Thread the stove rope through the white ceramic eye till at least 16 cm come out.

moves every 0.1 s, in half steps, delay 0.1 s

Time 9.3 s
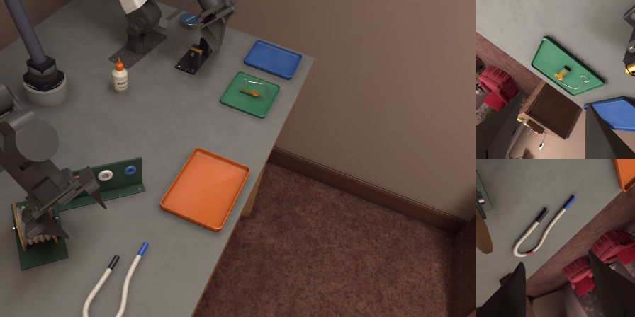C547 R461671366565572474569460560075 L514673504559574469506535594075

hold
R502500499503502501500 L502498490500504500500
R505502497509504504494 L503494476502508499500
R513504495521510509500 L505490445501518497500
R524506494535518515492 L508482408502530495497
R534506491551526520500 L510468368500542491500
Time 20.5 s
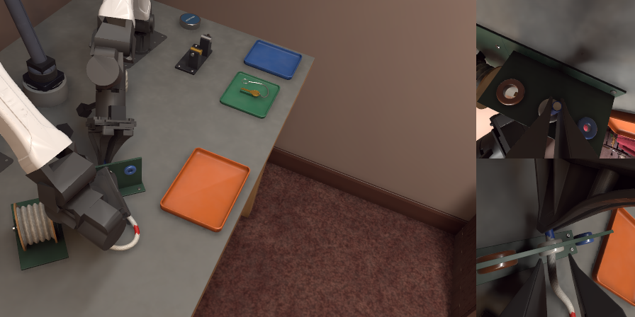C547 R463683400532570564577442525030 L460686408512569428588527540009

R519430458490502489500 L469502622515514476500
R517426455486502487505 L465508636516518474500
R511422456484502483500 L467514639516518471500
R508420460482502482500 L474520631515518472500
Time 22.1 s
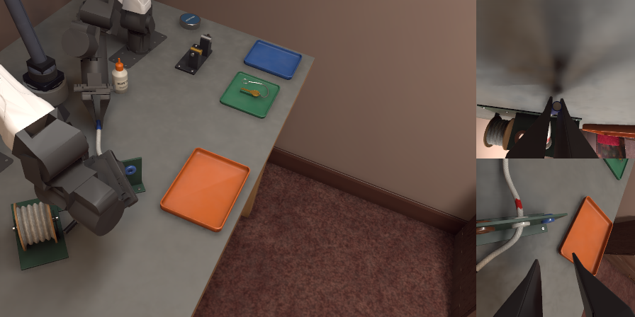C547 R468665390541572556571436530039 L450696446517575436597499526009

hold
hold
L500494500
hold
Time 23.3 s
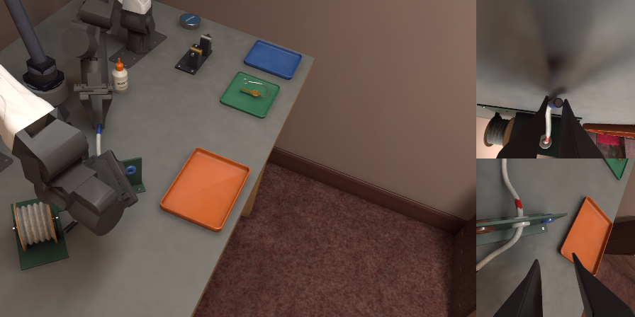C547 R468665390541572556571436530039 L450696445517575436597499526029

hold
hold
L501486502496502497500
L501474502499502498500
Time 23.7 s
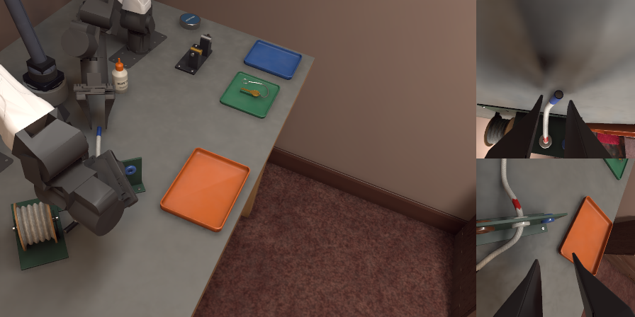C547 R468665390541572556571436530039 L450696445518574436597499525030

L501450502500500500503
L502424504500500500512
L498396505
L494378510496500502503
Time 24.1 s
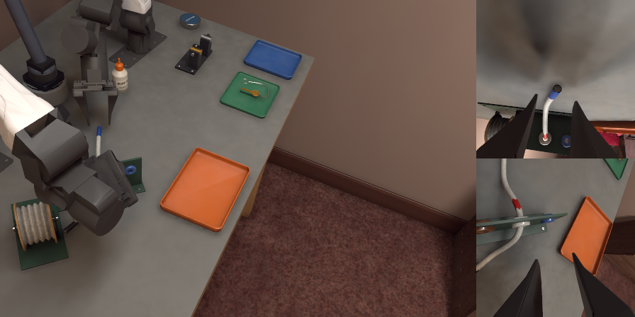C547 R468665390541572556571436530039 L450692446518575437597499526042

L494382519
L494402528500498500500
L495436530
hold
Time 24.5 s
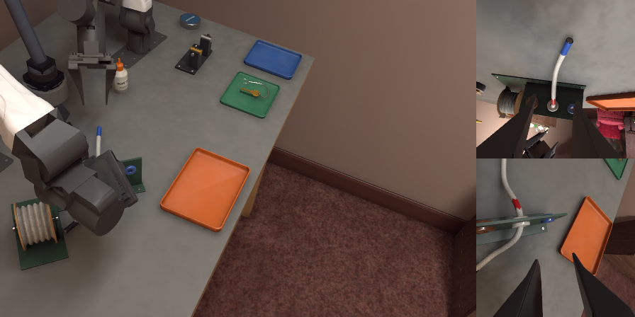C547 R468665390541572556571436530039 L449676445516572433597502525045

hold
hold
hold
hold
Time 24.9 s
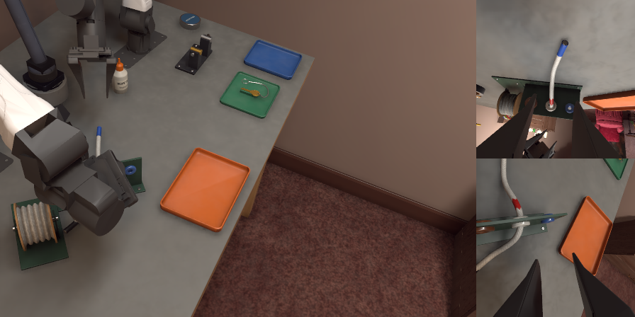C547 R468665390541572556571436530039 L449675449517575436597500525045

L497482499
hold
hold
hold
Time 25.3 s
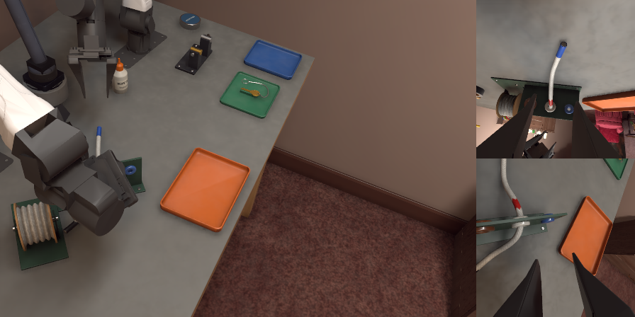C547 R468665390541572556571436530039 L449675449517575436597500526045

hold
hold
hold
hold
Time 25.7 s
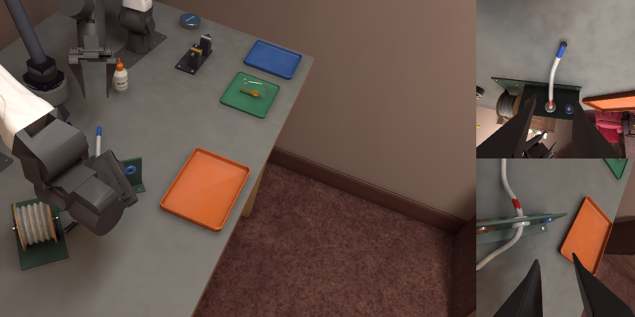C547 R468665390541572556571436530039 L449675449517575436597500526045

done
